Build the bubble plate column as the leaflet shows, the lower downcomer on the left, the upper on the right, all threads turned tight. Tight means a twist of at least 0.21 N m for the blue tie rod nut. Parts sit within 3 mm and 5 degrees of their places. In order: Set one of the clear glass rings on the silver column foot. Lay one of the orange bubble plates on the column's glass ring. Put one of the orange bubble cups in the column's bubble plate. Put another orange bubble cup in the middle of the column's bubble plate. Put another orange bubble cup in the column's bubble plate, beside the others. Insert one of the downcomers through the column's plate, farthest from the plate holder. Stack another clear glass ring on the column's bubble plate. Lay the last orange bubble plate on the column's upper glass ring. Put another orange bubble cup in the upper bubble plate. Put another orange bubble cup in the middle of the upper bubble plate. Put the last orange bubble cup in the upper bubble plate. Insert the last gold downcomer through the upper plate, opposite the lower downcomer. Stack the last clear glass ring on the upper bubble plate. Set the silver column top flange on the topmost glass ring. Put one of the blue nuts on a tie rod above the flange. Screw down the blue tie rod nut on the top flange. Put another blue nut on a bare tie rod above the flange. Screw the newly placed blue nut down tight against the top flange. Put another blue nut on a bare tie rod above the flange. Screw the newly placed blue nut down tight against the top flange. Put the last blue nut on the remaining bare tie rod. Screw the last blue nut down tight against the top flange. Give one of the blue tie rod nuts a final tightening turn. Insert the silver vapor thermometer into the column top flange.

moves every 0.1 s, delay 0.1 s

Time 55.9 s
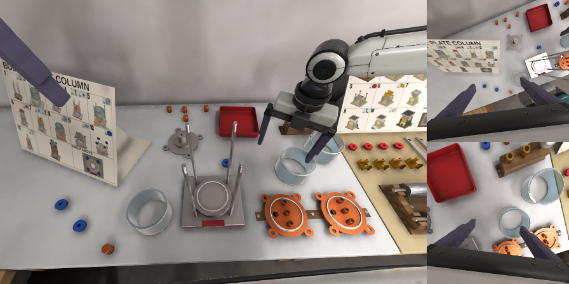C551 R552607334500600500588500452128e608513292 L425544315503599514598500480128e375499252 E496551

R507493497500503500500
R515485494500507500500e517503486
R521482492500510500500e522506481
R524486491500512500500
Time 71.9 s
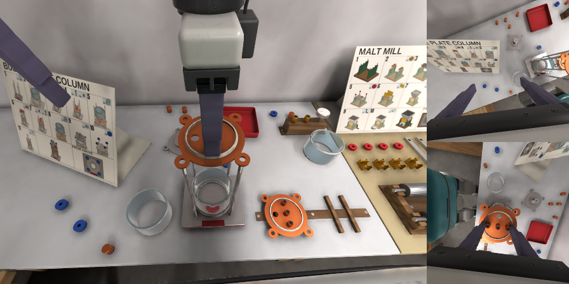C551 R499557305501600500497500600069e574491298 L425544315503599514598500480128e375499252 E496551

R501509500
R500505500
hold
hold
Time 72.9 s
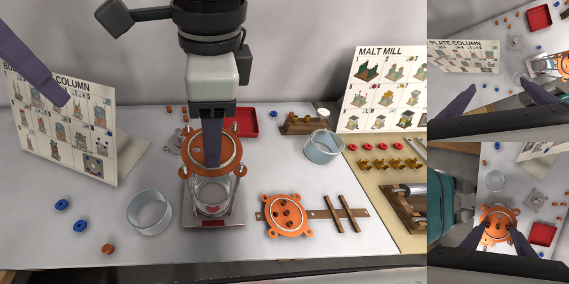C551 R499567305501600500497500600069e574496301 L425544315503599514598500480128e375499252 E496551

R500537500e498513508
R500536500e498514508
R500536500e497515508
R500536499e496516508
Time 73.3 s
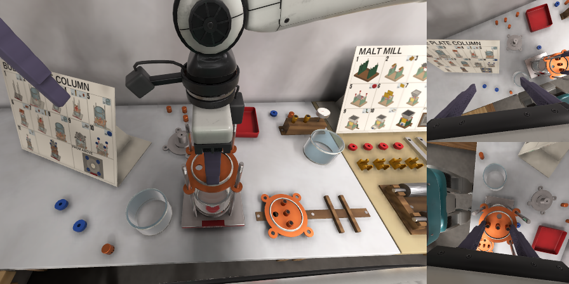C551 R499584305500600500497500600069e572502305 L425544315503599514598500480128e375499252 E496551

R500535499e496517508
R500531500e496513506
R500522500
R500513500
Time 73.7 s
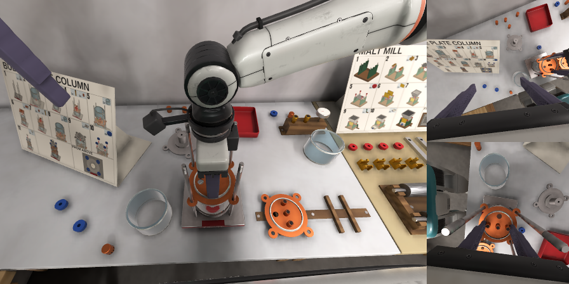C551 R499599305500600500497500600069e570509307 L425544315503599514598500480128e375499252 E496551

R500505500
hold
hold
R500500500500500501514
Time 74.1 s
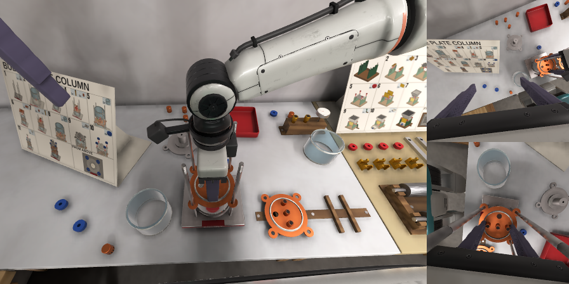C551 R499602305500600500497500600069e570509308 L425544315503599514598500480128e375499252 E496551

hold
hold
hold
hold
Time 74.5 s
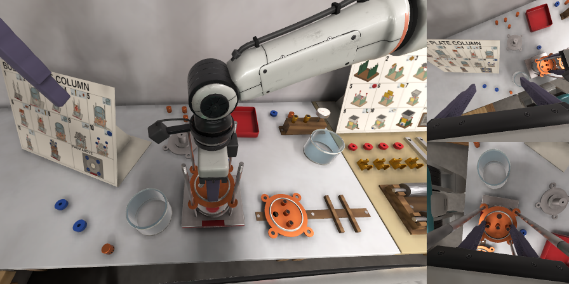C551 R499602305500600500497500600083e570509308 L425544315503599514598500480128e375499252 E496551

hold
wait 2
R500488500 L502510494501506500460
R500474500 L503520488502513499460
R500460500 L504529483504522498460
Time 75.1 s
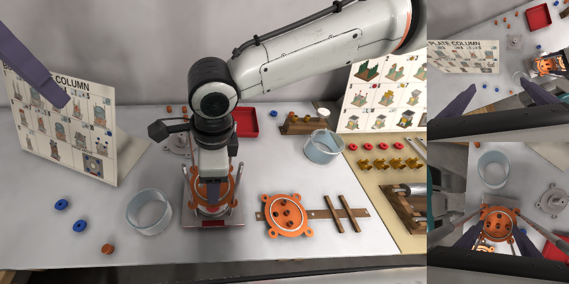C551 R499598305499600500497500600083e571507307 L425547313504599514596500474128e372502250 E496551

R501450500e507476489 L506535480505530498500
R503444500e507473486 L507536479505534497500
R504442501e507476486 L508534479505535495460
R505442502e506479486 L507532480504536495460
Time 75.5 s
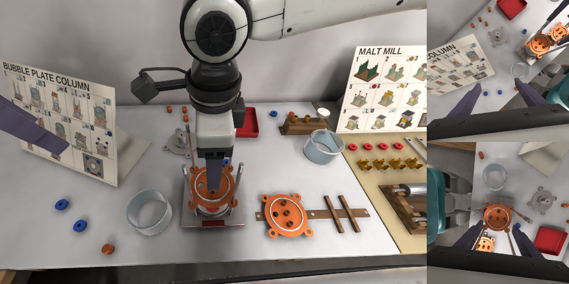C551 R500576305499600500497500600083e575497301 L428562305515597517575500433088e365518241 E496551

R507446502e506481487 L507530480503537495460
R512458503500504500500 L507530479503537494464
R517471505500509500500 L507529479502536493500
R528484509500516501500 L506529479501536494500
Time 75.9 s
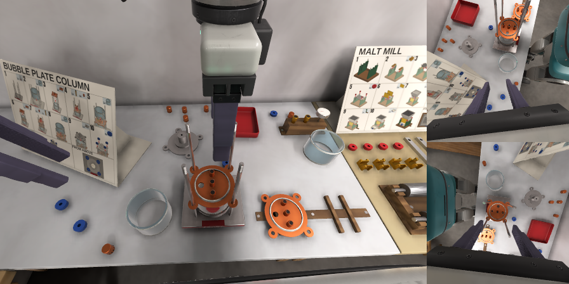C551 R504555306499600500501500600083e581491296 L431576295532594509528500404048e362529232 E496551

R539494512500522502500 L505530479501537494500
R547500514500528503500e544505481 L506531477500537493500
R549501515501532503500e545507477 L506533475498537493500
R550501515502534502500e542509475 L504537473498536494500
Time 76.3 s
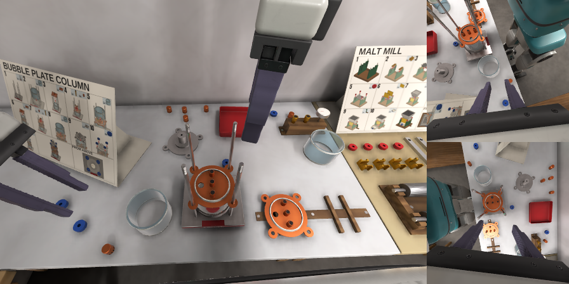C551 R522552312495600502537500593083e599493288 L433590285541590488472500404040e362531234 E496551

R550502516502535502500e539511475 L503541473498534495500
R550502516502534502500e535513475 L503544477498525497500
R550503516502533502500e531514475 L502545484499514498500
R549502515502529501500e527515477 L501537492500506499500e501509509
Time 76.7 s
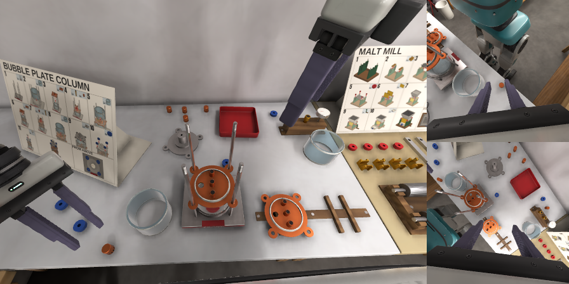C551 R544553318493599508579500562083e615499276 L435608275537587467434499425040e363531242 E496551

R545501514503523500500e522514480 L500525497
R535501511502516500500e515512486 L500513500
R523501507501509500500e509507491
R511501504500504499500
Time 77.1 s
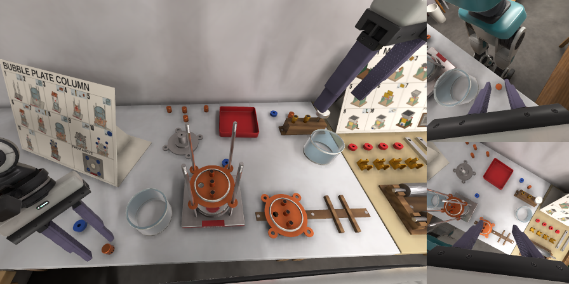C551 R562553324494599513594501534083e623504269 L435618273537586466432500427040e364533244 E496551

R503500501500501499500
R500500500
hold
L500501500
